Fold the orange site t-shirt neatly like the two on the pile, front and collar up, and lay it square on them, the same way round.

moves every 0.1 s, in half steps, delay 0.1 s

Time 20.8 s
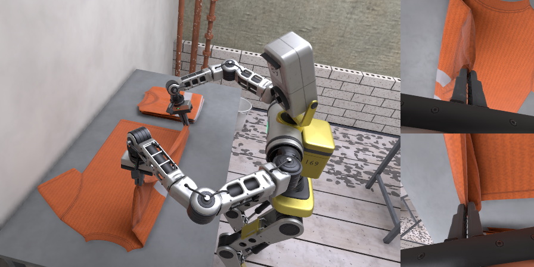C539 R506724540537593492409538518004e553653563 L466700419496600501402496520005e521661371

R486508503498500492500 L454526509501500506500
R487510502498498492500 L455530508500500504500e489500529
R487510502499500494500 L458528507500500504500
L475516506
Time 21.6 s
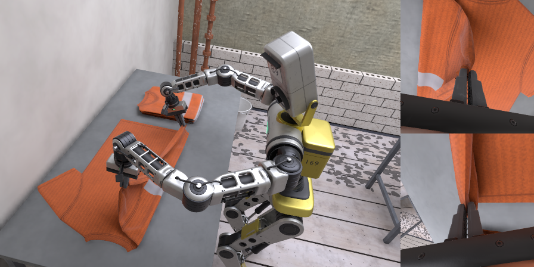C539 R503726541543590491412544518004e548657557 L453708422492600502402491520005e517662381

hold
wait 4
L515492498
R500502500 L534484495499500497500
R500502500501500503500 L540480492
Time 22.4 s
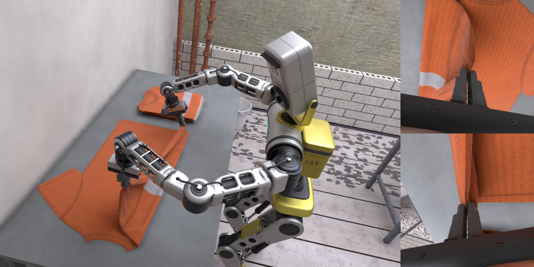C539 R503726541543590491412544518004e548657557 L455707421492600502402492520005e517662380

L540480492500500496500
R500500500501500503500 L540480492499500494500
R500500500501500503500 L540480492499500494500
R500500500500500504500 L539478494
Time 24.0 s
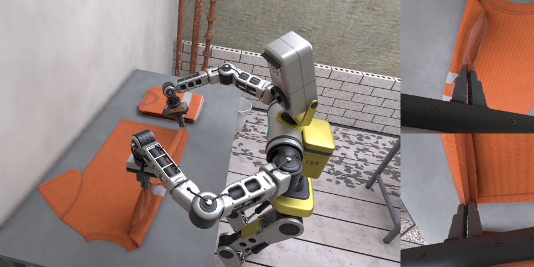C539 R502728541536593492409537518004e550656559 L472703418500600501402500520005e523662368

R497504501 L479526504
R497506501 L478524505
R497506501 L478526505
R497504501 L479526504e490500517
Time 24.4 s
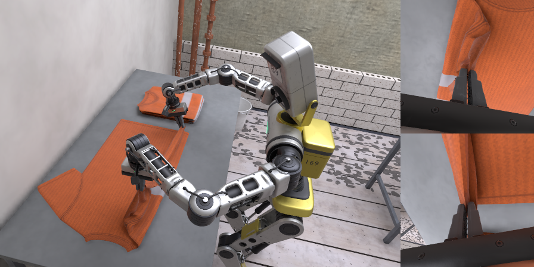C539 R501729541536593492409537518004e549656559 L468708419500600501402500520005e521664371

R497504501 L479526504
R497504501 L479524504
R497504501 L479526504
R497504501 L477524503
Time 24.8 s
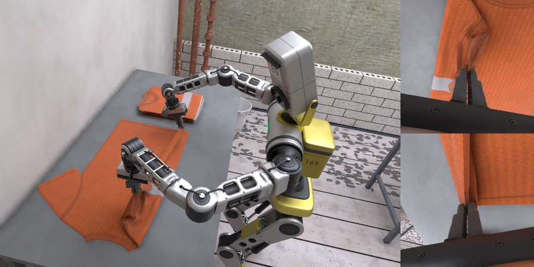C539 R501730541536593492409537518004e549657558 L463714420500600501402500520005e520665374

R497504501 L481522505
L489516503
hold
L498500499
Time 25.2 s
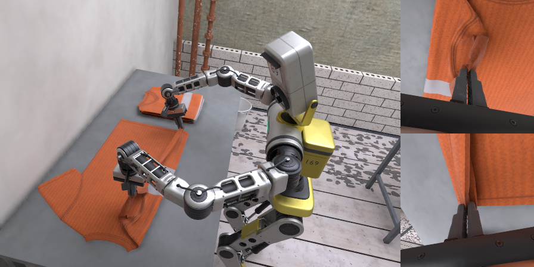C539 R500730542536593492409537518004e548658557 L460718420500600501402500520005e518667378

hold
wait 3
R497504501 L489510503501500503500
R496508500498500499500 L477522503500500507500
R496510500499500497500 L473530502500500507500
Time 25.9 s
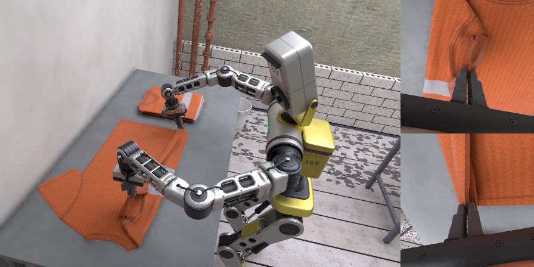C539 R500730542536593492409537518004e548658557 L459718420500600501402499520005e518667378

R494508501 L470528503500500507500
R494508501 L470528503502500508500
R494508501 L473528502502500508500
R496508500499498497500 L473526502502500508500
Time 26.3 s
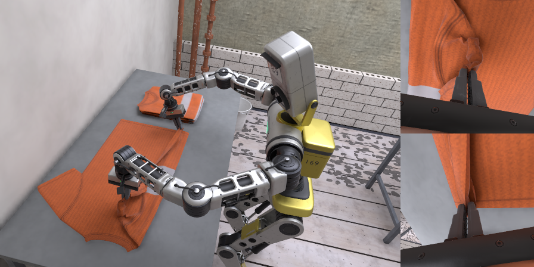C539 R499732542537592492409538518004e547660555 L453724421493600501402493520005e517670382

R497508501 L473526502502500508500
R494510501 L472528504502500508500
R494510501 L472528504502500508500
R496508500499500497500 L471526501500500507500
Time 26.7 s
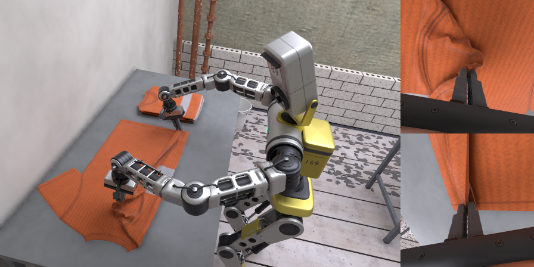C539 R498734542539592492410539517004e545662553 L447730422488599503403488520005e517672385

R496508502499500497516 L474524500500500507516
R494502501500500500500 L480516502500500507500
R494496501501500503517 L486506503500500507517
R494492501 L489498503501500506500
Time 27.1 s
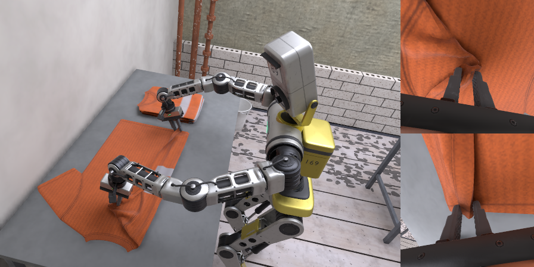C539 R497736542540591492410540517020e544664550 L441735422483598504403483519021e516674390

R494494501501502503515 L489498503501500506515
R493494500501500503500 L489500503501500506500
R494494501501500503500 L492500502501500506500
R497496501501500503500 L494500501
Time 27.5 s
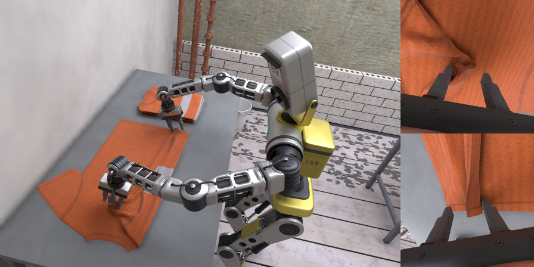C539 R496734542538592492409538518050e544663550 L439735423479598504404478519050e516674390

hold
hold
hold
hold
R486494503503500514500 L491498506501500506500
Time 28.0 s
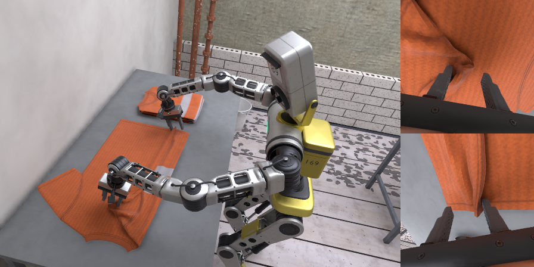C539 R495734542536593492409537518050e544662551 L438735423478597505405477519050e516674390

R472490507505500526497 L483498516503500511497
R468490506505500526500 L477498521503500514500
R471498506502500520500 L474498519502500513500
R472502504502500515500 L472498518502500513500
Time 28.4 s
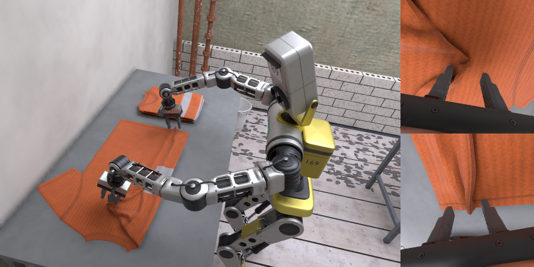C539 R492732543525597495405526519047e547659555 L436735425473596506406472519047e516675391

R472502504504500517497 L471496520503500514497
R472502504504500517500 L473496521503500514500
R472502507503500518500 L474498519503500514500
R472502507503500518500 L473498521502500513500
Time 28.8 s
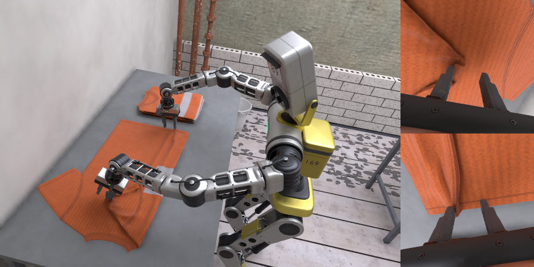C539 R485733544511599497403512519044e547658556 L430734430463592508409462518044e515675395

R472502507504500517496 L472498518502500513496
R472502507502500515500e498494499 L473496521503500514500
R476498504502500515500 L476492516502500513500
R494470501502500508500 L491468499
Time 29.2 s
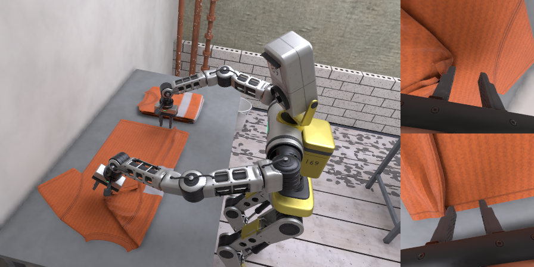C539 R479733546499600500402499519040e548657557 L424733434454588510413453517040e515676400

R514442499501500498500 L507440476500500500500
R522426495499500494500 L516426466500500496500e502464440
R522432495498500492500 L517432468
R514460497 L510458480499500497500
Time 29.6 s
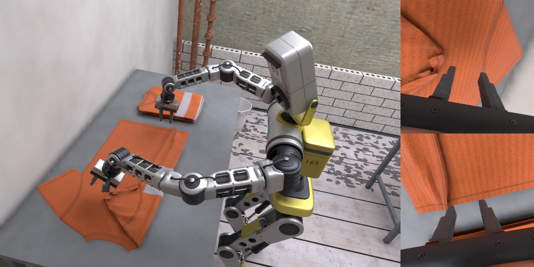C539 R480725546497600501402497519040e550651560 L424725432452587510414451517040e515671393

R506484499 L504484493
L500500500
hold
hold
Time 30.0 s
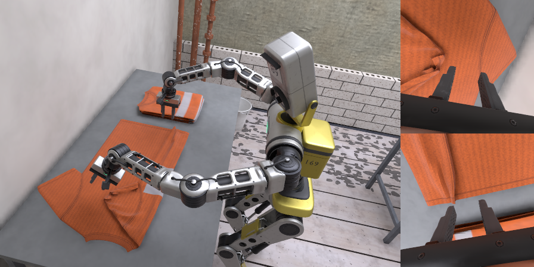C539 R482718545500600500402500519040e551648560 L426717428454588510414453517040e515669389

R514510497500500500495 L519510477497500489507
R529516494499500502489 L539520451495500478514
R538518495 L549522439495500474500
R536518494501500503495 L548522440495500474507
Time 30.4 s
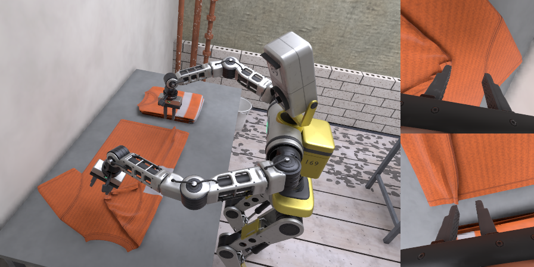C539 R484719545500600500402500519029e553648563 L428719425458590508411457518054e516669386

R536520494 L548522440495500474500
R537520492502500501494e522494521 L548522440495500474507
R537518492e522490518 L548520440495500474500
R536518494499500502495 L548520440495500474507
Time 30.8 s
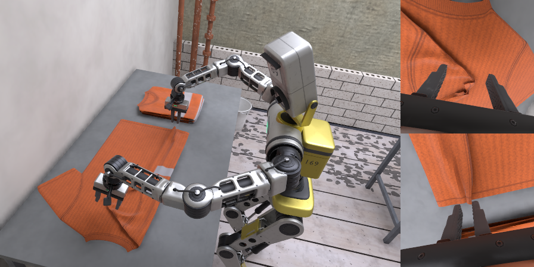C539 R493723543498600500402498519018e559648568 L440724411479598504404478519068e518669380

R536520494 L548522440495500474500
R535524493499500502500 L546524444494500475500
R525546494 L534544460495500481500
R513570498 L522562476497500489500
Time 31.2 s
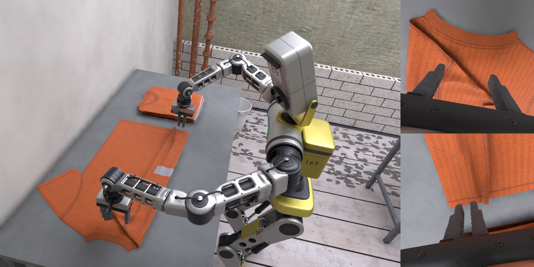C539 R501728542496600500402496519013e563648572 L450729398497600501402497520075e520670375

R504558500 L510552492499500494500
R500528500 L502526497
R500512500 L500512500
R500512500 L500512500
